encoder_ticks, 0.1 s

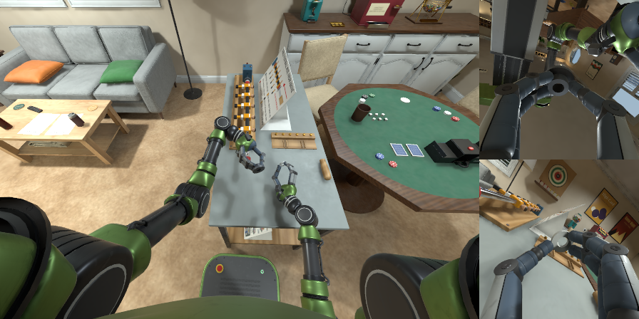R joints 3 -24 114 62 -40 -19, 533 -168 885, 98 8 18, -7 -73 68, 20, tips 0 -17 144, 12 21 146, -12 20 147. L joints -11 33 65 82 -108 -162, 473 -42 983, -92 -40 1, 38 -88 -28, 22, tips 0 21 145, 12 -16 146, -12 -20 146. Torso joints 548. Base. Camera 106 -3 1543, 57 4 -82, 6 -100 -1
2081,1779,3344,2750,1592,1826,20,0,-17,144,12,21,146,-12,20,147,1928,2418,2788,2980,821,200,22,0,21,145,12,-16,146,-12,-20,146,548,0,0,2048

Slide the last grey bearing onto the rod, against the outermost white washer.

2073,1779,3347,2742,1599,1833,5,0,-11,143,12,14,144,-12,13,144,1932,2416,2791,2982,818,200,6,0,15,144,12,-12,145,-12,-15,144,548,-2,36,2022
